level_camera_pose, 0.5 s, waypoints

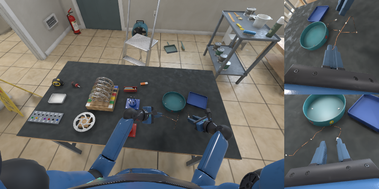R 327 761 360, -31 69 65, 90 0 43, 30. L 109 712 364, 76 57 30, -2 49 -87, 2. Base. Camera 1611, 0 81 59, 100 0 0
R582690340469569565590500543030 L527678341576557530498549413002 B500500500

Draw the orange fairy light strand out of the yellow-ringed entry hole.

R568690343488579560598500520030 L523678343577557528497547412000
